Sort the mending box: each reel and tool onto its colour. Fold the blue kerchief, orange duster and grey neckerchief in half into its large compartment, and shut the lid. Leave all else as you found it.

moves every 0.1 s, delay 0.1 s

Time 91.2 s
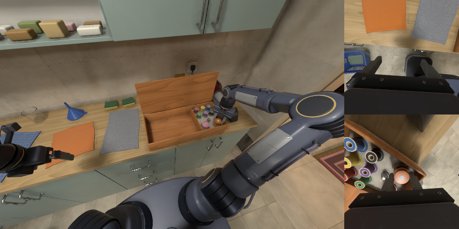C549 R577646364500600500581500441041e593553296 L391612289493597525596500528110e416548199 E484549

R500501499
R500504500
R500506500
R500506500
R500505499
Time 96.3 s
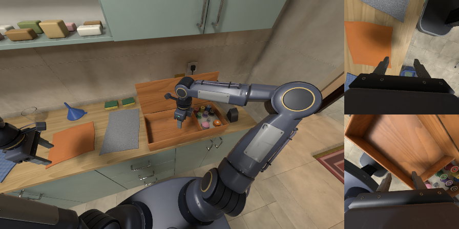C549 R515627345500600500541500591056e583554310 L371622300502600505543504410069e425535250 E484549

R479496493500482501500 L494503503499513501500
R479496492500483500500 L494502502499512501500
R480497493500483500500 L495502502499510501500
R481497494500484500500e489509516 L495501502499509501497
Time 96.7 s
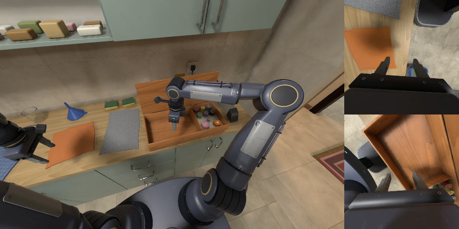C549 R506626342500600500515500599059e579557316 L368624301502600502525502403064e424536254 E484549

R484498494500486500500e490509515 L496501501499508501500
R487498495500489500500 L497501500499506501500
R491498496500493501500 L498500500499504501500
R495499497500495500500 L499500500500503501500
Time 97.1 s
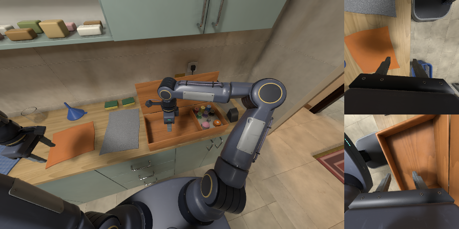C549 R499625340500600500494500600059e574560322 L366625302501600501514500401061e424537257 E484549

L500499500500502500500
R500499499
hold
L501500499
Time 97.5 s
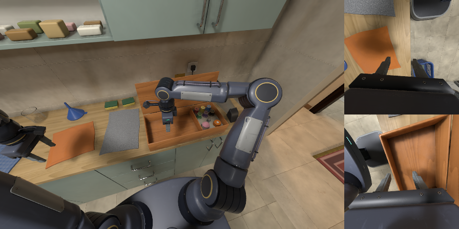C549 R497625340500600500490500599059e573560323 L366625303500600500510500401061e423537258 E484549

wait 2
L501499499
R501500499 L502498498
hold
L501499499
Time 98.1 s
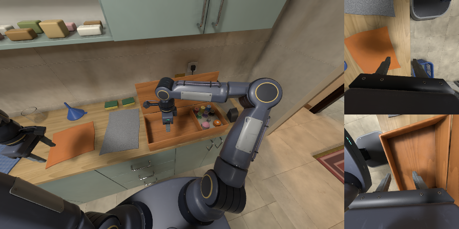C549 R497625340500600500490500599059e573560323 L366624302500600500511500401061e423537257 E484549

R501499499
hold
B500502500
B500507500
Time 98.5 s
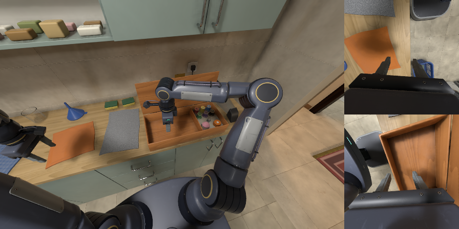C549 R497625340500600500490500599059e573560323 L366625302500600500511500401061e423537257 E484549

B501514500
B501522500
B501529500
B501536499
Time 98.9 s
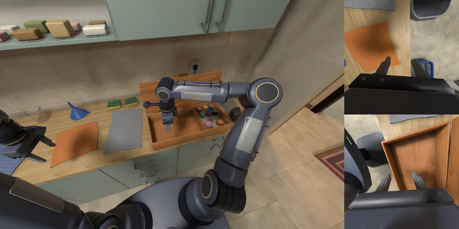C549 R497625340500600500490500599059e574560323 L366624302500600500511500401061e424537257 E484549

B502543499
B502550500
B502555500
B503559499
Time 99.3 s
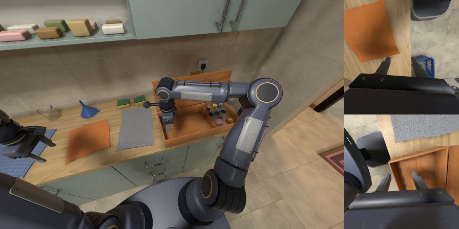C549 R497625340500600500490500599059e576560324 L366625302500600500511500401061e426537258 E484549

B503564499
B503565500
B503570500
B503571499
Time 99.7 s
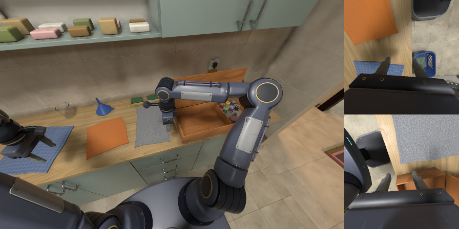C549 R497625340500600500490500599059e577560324 L366624303500600500511500401061e427537258 E484549

B503573499
B503573499
B503571499
B503569499
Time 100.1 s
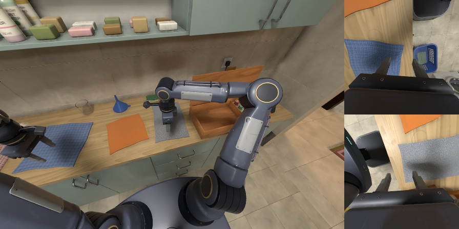C549 R497625340500600500490500599059e577560324 L366625303500600500511500401061e428537258 E484549

B502568500
B502566500
B503562500
B503556500
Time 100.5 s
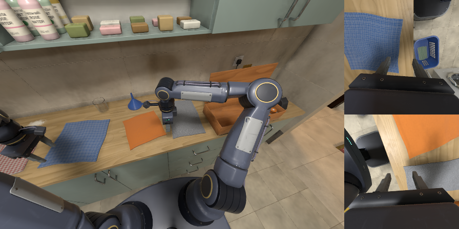C549 R497625340500600500490500599059e577560324 L366625303500600500511500401061e427537258 E484549

B502549499
R505500500500500501500 L505497500500500501500 B502545499
B501538500
B501532500
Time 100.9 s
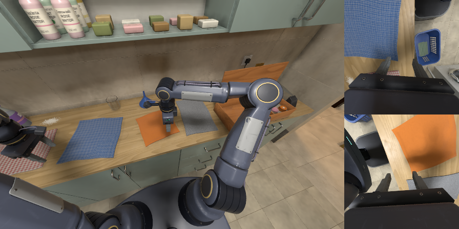C549 R498625340500600500490500599059e576560324 L367625303500600500511500401061e426537258 E484549

R501499499 B501525500
B501517500
B500509500
hold
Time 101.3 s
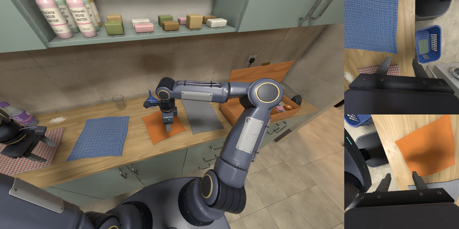C549 R498625340500600500490500599059e575560323 L367625303500600500511500401061e425537257 E484549

hold
hold
hold
E501500
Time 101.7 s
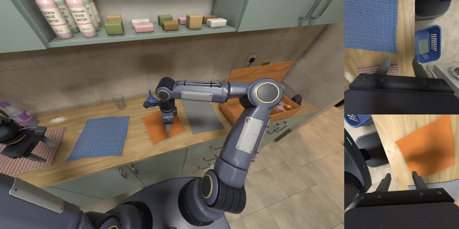C549 R497625340500600500490500599059e574560323 L366624303500600500511500401061e424537257 E484549

E517501
E545502
E578504
E601506
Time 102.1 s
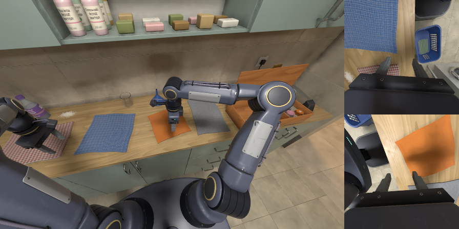C549 R508624340500600500500500600059e583560315 L374624316500600500501500400061e427537265 E489549

E607506
E590505
E558503
hold
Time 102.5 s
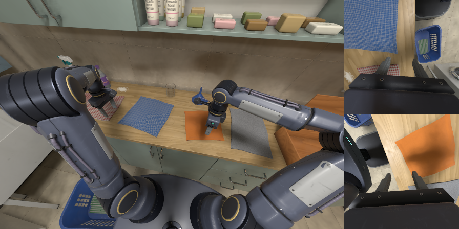C551 R552624328500600500541500591059e610560275 L421624361500600500460500409061e447536293 E514550

hold
hold
hold
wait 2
R496501503 L502501503
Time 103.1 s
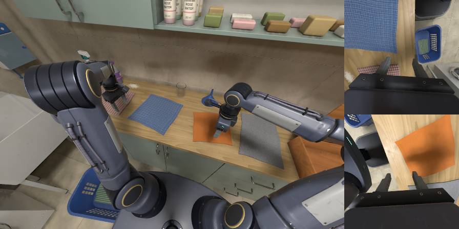C551 R559624325500600500547500588059e613560268 L429624366500600500454500411061e451536297 E517550

R490502508 L504503507
R484504514 L506505513
R479505518 L507506516
R473506523 L510507520
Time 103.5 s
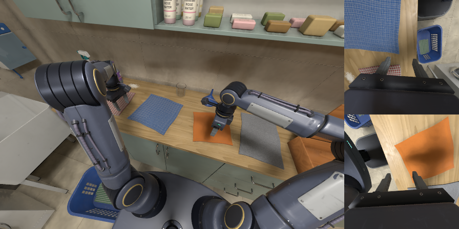C551 R555625329500600500547500588059e611561274 L431625370500600500454500411061e453538300 E517550

R469507528e478514539 L511508522
R465508531e474517541 L512510526
R464509532e470516539 L513511529
R464509531501499500500e467515535 L514512530500499500500
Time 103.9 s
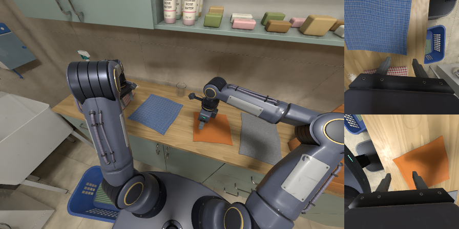C551 R542628341500600499547500588059e601566290 L435629380500600500454500411061e458542310 E517550

R464509531e465516532 L515512531
R464508532e462517530 L515513531
R464508533 L515513530
R465508532 L512516525
